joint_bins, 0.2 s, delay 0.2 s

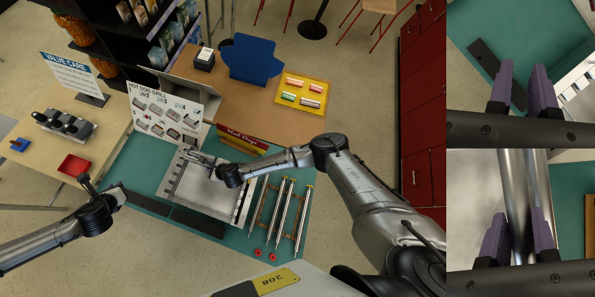R joints 47 28 -101 102 5 -51 -133, 426 -27 177, 53 35 -77, 77 -58 26, 25. L joints 76 67 -123 127 9 -59 -78, 417 330 299, 62 6 -78, 10 -100 0, 20. Torso joints 619. Base. Head -17 69. Camera 213 -16 942, 34 -11 -93, -29 -96 0

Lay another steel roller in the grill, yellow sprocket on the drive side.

127 127 128 126 127 129 128 0 128 128 128 128 128 128 128 53 128 128 128 128 128 128
